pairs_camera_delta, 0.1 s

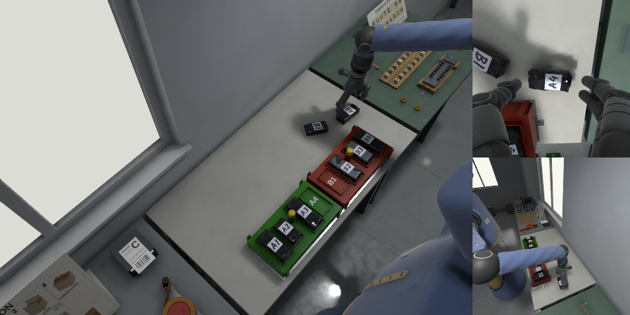R 484 -229 1683, 6 53 85, 75 -58 31, 112, tips 0 -68 177, 15 67 178, -15 67 178. Base. Camera 1402, -6 -53 -84

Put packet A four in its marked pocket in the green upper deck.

position x=+0 y=+3 z=+1 rotation rx=+0.2 ry=+0.0 rz=+0.3 grip=+1 thumb thumb_x=+0 thumb_y=+0 thumb_z=+0 index index_x=+0 index_y=+0 index_z=+0 middle middle_x=+0 middle_y=+0 middle_z=+0
